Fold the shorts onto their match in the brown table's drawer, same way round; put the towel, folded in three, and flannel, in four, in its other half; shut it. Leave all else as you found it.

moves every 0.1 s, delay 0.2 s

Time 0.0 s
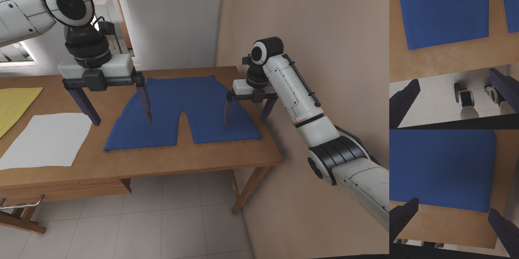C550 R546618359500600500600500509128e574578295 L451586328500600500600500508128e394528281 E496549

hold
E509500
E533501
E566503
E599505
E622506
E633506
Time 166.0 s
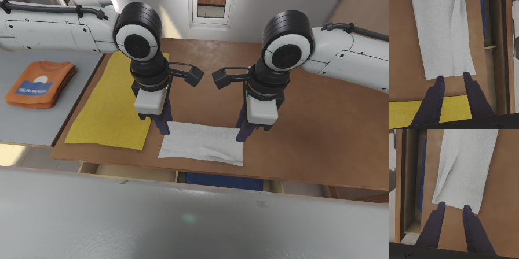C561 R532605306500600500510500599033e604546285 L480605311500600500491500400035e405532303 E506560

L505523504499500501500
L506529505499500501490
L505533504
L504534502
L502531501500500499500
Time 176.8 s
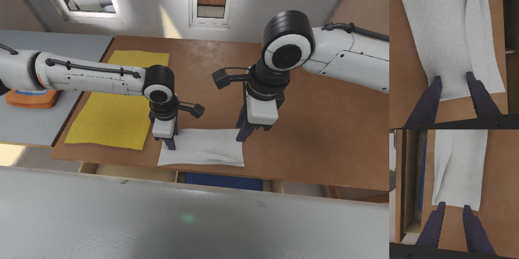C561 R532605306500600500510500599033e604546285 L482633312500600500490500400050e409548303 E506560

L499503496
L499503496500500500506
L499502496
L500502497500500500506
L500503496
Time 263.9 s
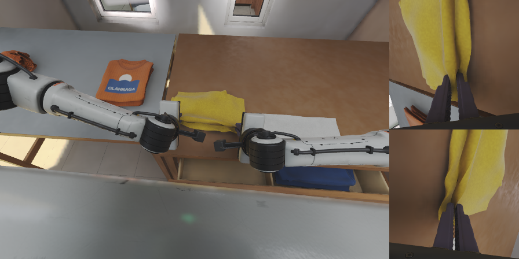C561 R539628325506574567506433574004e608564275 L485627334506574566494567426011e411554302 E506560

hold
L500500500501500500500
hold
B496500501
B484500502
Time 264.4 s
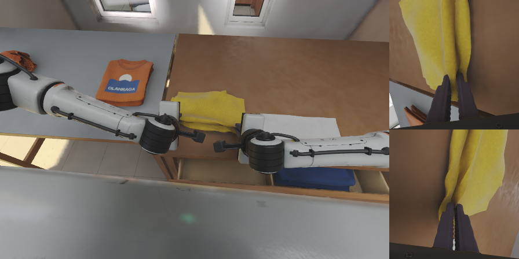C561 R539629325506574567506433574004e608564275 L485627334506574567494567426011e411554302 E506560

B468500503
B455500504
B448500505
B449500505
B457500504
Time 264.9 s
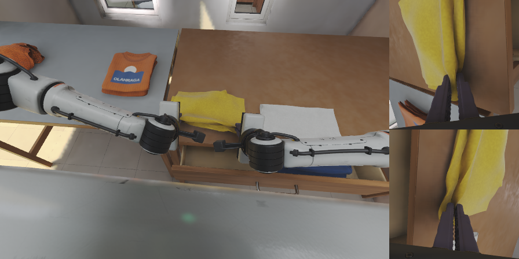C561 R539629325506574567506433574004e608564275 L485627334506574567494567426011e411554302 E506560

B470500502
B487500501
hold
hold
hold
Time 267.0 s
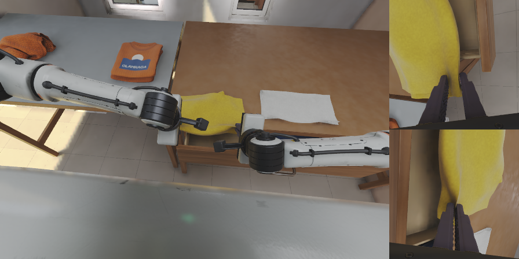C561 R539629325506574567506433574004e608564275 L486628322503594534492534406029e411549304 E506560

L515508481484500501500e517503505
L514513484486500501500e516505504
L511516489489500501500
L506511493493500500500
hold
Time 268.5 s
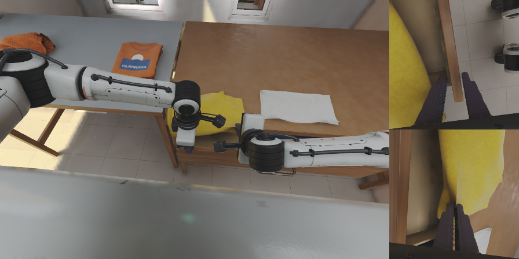C561 R539629325506574567506433574004e608564275 L495644311499600500491500400029e423557305 E506560

L500502500500500500497
hold
hold
L500500501500500500497
hold
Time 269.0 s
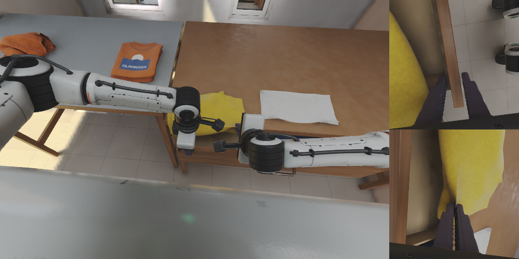C561 R539629325506574567506433574004e608564275 L495646311499600500491500400026e423558305 E506560

hold
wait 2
R500500501
R500500503 B498500500
R500500505 B496500500
R501499505 B494500500
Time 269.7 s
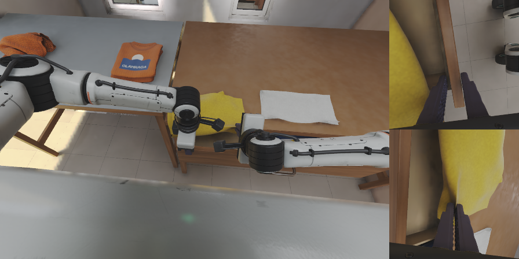C561 R539629325506574567506433574004e608564274 L495646311499600500491500400026e423558305 E506560

R501499507 B493500500
R501500508 B492500500
R501500509 L500500498 B491500500
R501500509 B490500500
R501500509 B490500500
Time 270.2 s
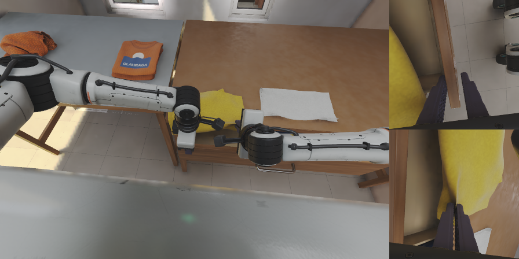C561 R539629329506574567506433574004e608563275 L495646311499600500491500400027e423558305 E506560

R501499510 B490500500
R501499511 B490500500
R501500510 B490500501
R501500509 B490500501
R501499509 B491500500
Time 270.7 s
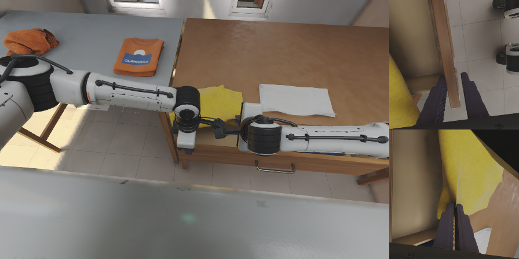C561 R540629335506574567506433574004e608562276 L495646311499600500491500400026e423558305 E506560

R501499508 B492500500
R500500507 B493500500
R501500506 B494500500
R501500504 B496500500
R501500502 B497500500
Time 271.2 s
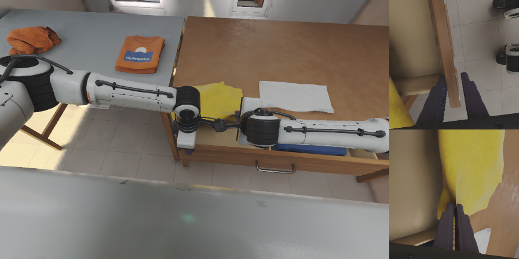C561 R540629339506574567506433574004e607562277 L495646311499600500491500400026e423558305 E506560

R500500501
R500500501
R500500502 B499500500
R500500504 B497500500
R500499505 B494500500
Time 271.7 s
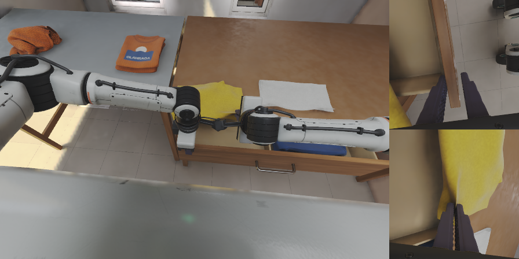C561 R540629340506574567506433574004e607562277 L495646311499600500491500400027e423558305 E506560

R501499507 B493500500
R501499508 B492500500
R501500510 B490500500
R501500511 B489500500
R501499511 B488500500
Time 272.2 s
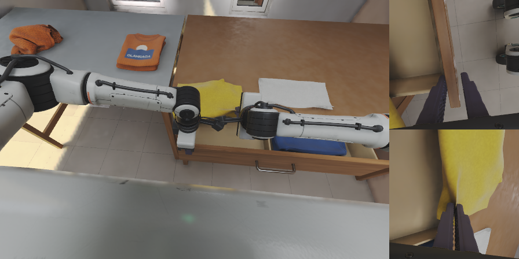C561 R541629344506574567506433574004e607561277 L495646311499600500491500400027e423558305 E506560

R501499513e497495505 B487500500
R501500514 B486500501
R502500515 B485500501
R502499516 L499500498500500500500 B484500500
R501499516 B484500500
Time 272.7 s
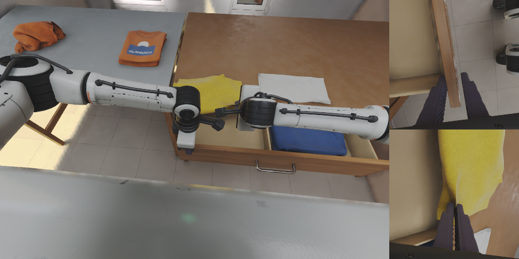C561 R541629351506574567506433574004e605559280 L495646311499600500491500400027e423558305 E506560

R502500515 B484500500
R502500516 B484500500
R502499516 B484500500
R502499516 B484500500
R501500515 B484500500
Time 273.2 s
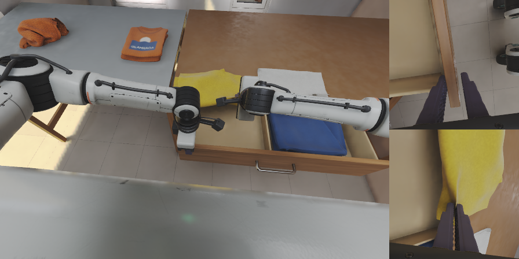C561 R542629360506574567506433574004e603559282 L495646311500600501491501400027e423558305 E506560

R501499515 B484500501
R502499514 B485500501
R501500513 B487500500
R501500512 B488500500
R502500512 B489500500
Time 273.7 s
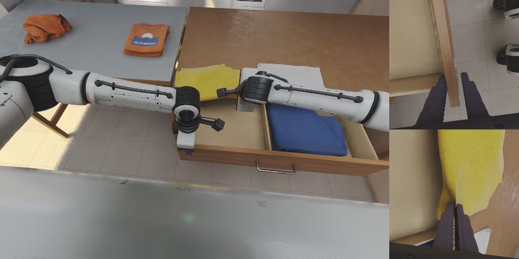C560 R543629368506574567506433574004e600558284 L495646311500600501491501400026e423558305 E506560

R501499510 B490500500
R501499508 B491500500
R501500507 B493500500
R500500506 B494500500
R500500504 B496500500
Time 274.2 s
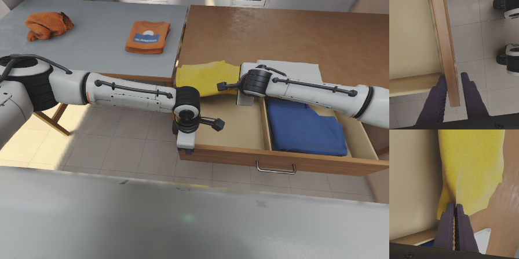C561 R544628373506574567506433574004e598558285 L495646311500600501491501400026e423558305 E506560

R501500502 B498500500
hold
hold
hold
L499500495
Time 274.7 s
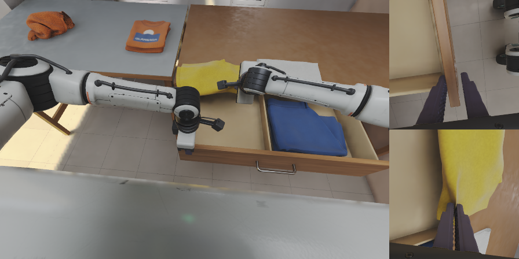C561 R544629374506574567506433574004e597558285 L495646311499600500491500400026e423558305 E506560

L499500489499500500500
L498500479497500500500
L497500472497500500500
L497500468496500500500
L497500467496500501500
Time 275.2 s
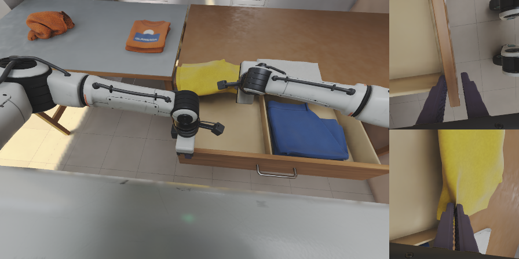C561 R544629374506574567506433574004e598558285 L494646304500600498491498400027e422559304 E506560

L497501467496500501500
L497501467496500500500
L497501471496500500500
L497501476496500500500
L498500484
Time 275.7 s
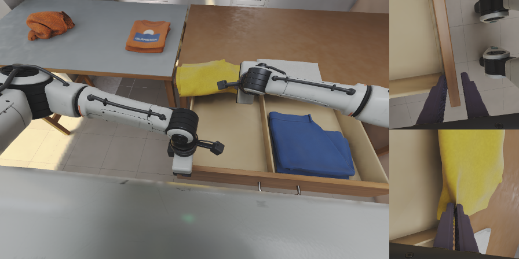C561 R544629374506574567506433574004e598558285 L493646288499600493491492401026e421562303 E506560

L499500489498500500500
hold
hold
hold
L500501498
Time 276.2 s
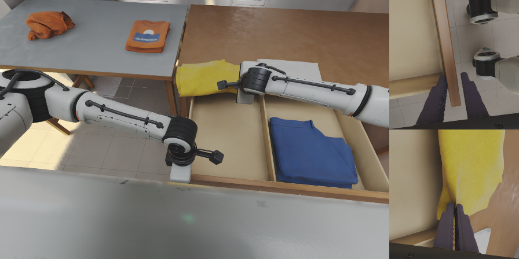C561 R544629374506574567506433574004e598558285 L492645283499600490491490401026e420563302 E506560

L500501496
L499501494499501501500e502499501
L499501494e502499501
L499500494499500500500e501498501
L499500493e500501500
L499500491
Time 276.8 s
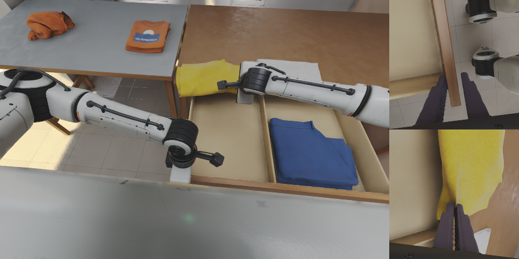C561 R544629374506574567506433574004e597558285 L492646282499600490491490401028e421563302 E506560

L499500489
L500500500499500500500
R500500499 L500500500
hold
hold
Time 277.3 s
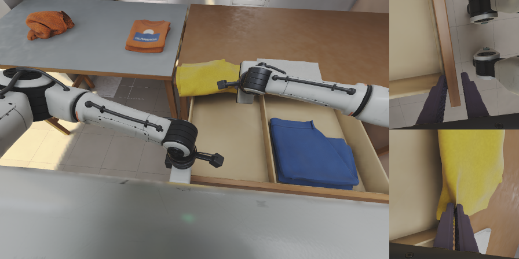C561 R544628374506574567506433574004e598558285 L492645282499600491491491401027e421563303 E506560

hold
hold
L500493499499501500504
L500484500499501500510
R500499500 L500475502502500500500
L501469507506500499515
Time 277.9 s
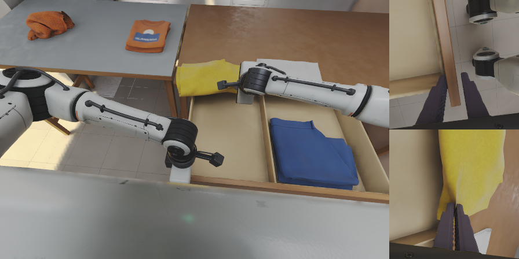C561 R544629374506574567506433574004e598558285 L492644282499599490490490401027e420561303 E506560

L501471517510501499500
L502476525514500499518
L502485528516500498500
L502494528516500498509
L501498529516500499500
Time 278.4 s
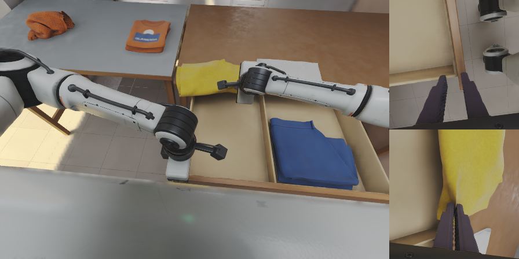C561 R544628374506574567506433574004e598558285 L493630290501600508490508401044e420553306 E506560

L502498529516500499500
L502498530516500498500
L503498530516500498504e503497502
L502498531516500498500e505498501
L503498531516500498500e504499501
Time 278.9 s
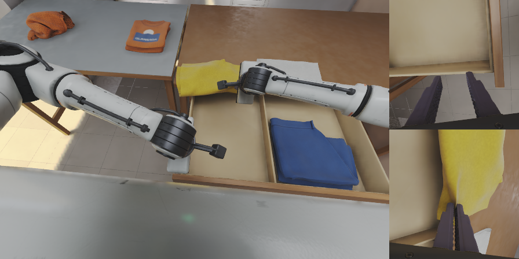C561 R544628374506574567506433574004e598558285 L494628306504593537491537408049e422552306 E506560

L503498531516500498500
L503498531516500499500
L503501531516500499500
L504503531517500498500
L504506530516500498500
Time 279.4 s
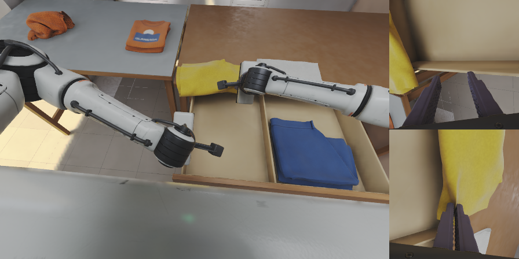C561 R544628374506574567506433574004e598558285 L495628323506578563492563423049e424553307 E506560

L504508530516501498500
L504509531516501498500e510511498
L504510532516500498500e512511498
L504509534515500499500e512513497
L504508534513500499500e510512497
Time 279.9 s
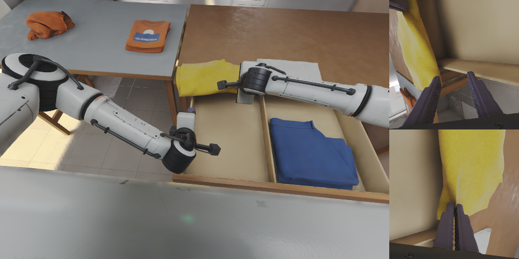C561 R544628374506574567506433574004e598558285 L497631340509555583494584446049e430560306 E506560

L503507531510500499500e509508498
L503505526507500499500
L502503519504500499500
L501503512
L500502505501500500500
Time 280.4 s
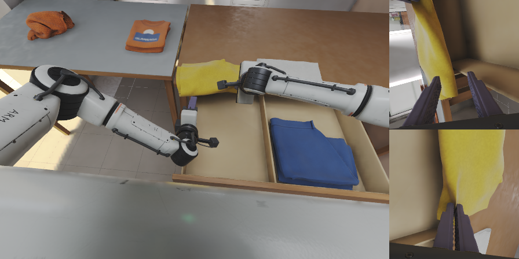C561 R544628374506574567506433574004e598558285 L499635357509536593496593464049e434564304 E506560

hold
L500500500
hold
hold
hold
L496499511502500499509
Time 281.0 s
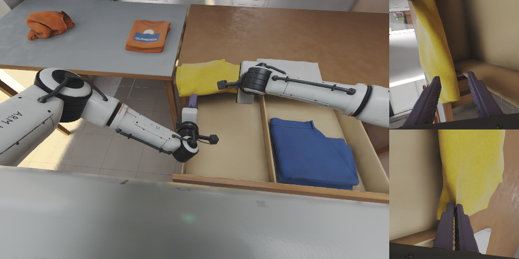C561 R544628374506574567506433574004e598558285 L499635359509536593496593465049e435565304 E506560

L492498522505500499513
L491499529505500500500
L495501530503500500500
L498501527
L501500520
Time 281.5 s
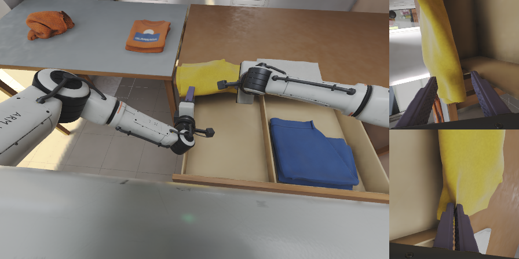C561 R544628374506574567506433574004e598558285 L496635372509530595497596471062e434565304 E506560

L501499514
L501499509500500500488
hold
L500498500500500500478
L500497498
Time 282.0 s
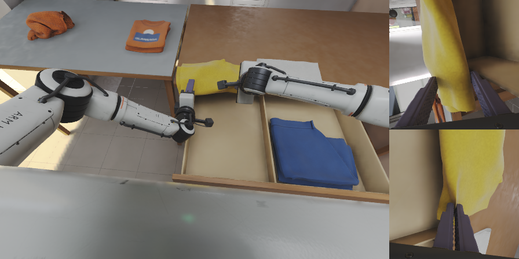C561 R544628374506574567506433574004e598558285 L496635377509530595497596471062e435565304 E506560

L500496498500500500468
L499495497
L499495496500500500491
L499496496
L500496496500500500492
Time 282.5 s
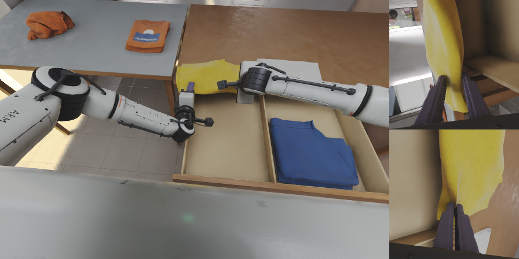C561 R544628374506574567506433574004e598558285 L496633376509530595497596471021e434564305 E506560

L500496496
L499497496500500500495
L499498496
L500498496
hold
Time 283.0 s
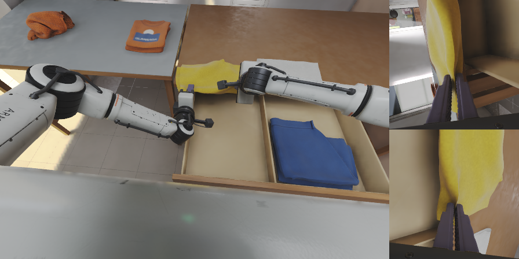C561 R544628374506574567506433574004e598558285 L496631374509530595497595470009e432563305 E506560

L500500499500500500497
L500500500500500500495
hold
L500500499
hold
hold
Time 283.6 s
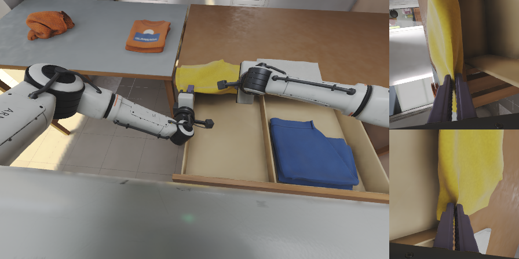C561 R544628374506574567506433574004e598558285 L496631373509530595497595470007e432563305 E506560

hold
L499501501501500500518
L499502501501500500539
L500504503
L501507506500500500540
L501509507500500500529
